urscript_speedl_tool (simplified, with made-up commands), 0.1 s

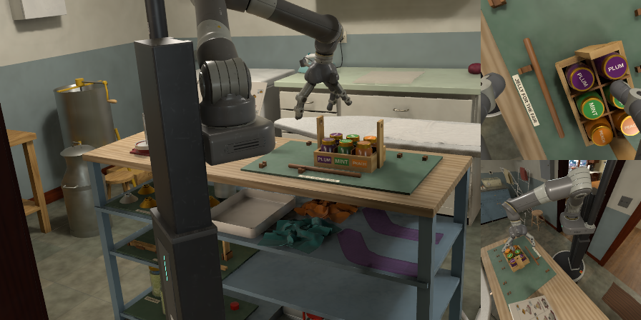R 227 426 1809, -14 96 23, 83 -1 55, 117, tips 0 -74 176, 30 125 157, 0 66 178, -30 125 157. Base. Camera 645, -2 31 95, 100 8 0

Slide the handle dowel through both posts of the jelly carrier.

speedl(in_tool([0.089, -0.106, 0.016, 0.14, -0.38, -0.51]), a=5)
rq_move(86)
set_thumb([0.000, 0.030, 0.000])
set_index([0.000, 0.000, 0.000])
set_middle([0.000, -0.042, -0.001])
set_ring([0.000, 0.000, 0.000])
set_base([0.000, 0.000, 0.00])
